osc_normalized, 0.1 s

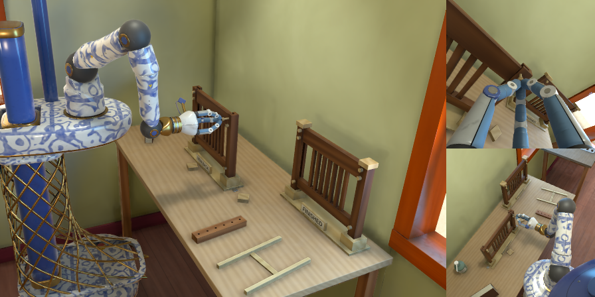R 508 -193 982, 99 14 -3, 14 -96 26, 0, tips 0 -7 148, 7 4 148, -7 4 148. Base. Camera 6 -1686 1635, 30 85 -44, 95 -32 4

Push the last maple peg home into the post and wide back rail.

[0.028, 0.003, -0.001, 0.000, 0.000, 0.000, 1.00, 0.000, 0.000, 0.000, 0.000, 0.000, 0.000, 0.000, 0.000, 0.000, 0.000, 0.000, 0.000]
